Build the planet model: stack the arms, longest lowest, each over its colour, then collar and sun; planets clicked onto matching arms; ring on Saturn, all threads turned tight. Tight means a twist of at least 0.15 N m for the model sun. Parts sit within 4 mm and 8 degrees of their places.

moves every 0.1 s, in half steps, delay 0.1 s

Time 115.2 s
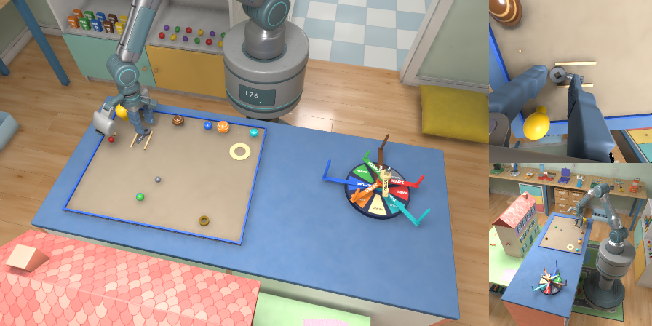C556 R399744445496600492453491412040e452610490

R504516507
R503530510499502503500
R503532510
R503522505500500500500
R504512507
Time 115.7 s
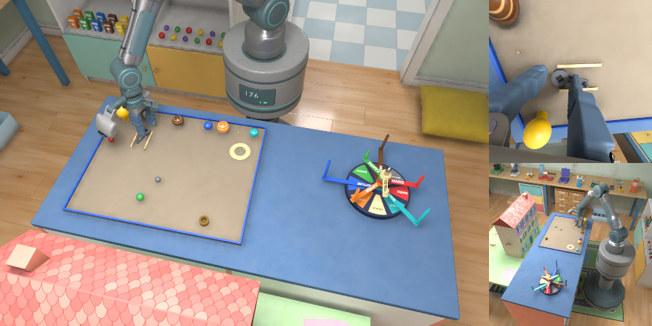C556 R400748446495600491452490413040e451611489

R506506510
R508500514
R512500516
R512500516
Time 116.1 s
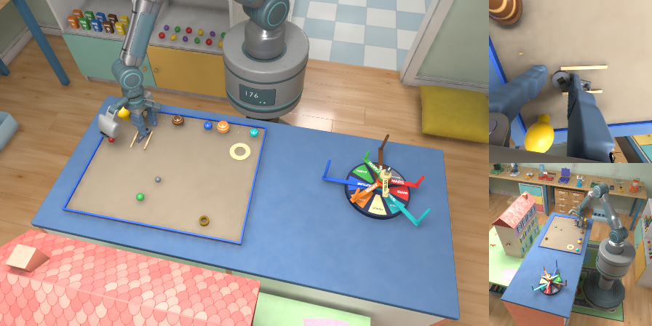C556 R400750448496600492453491413040e450612489

R510500517
R510500517
R510500517
R508500514
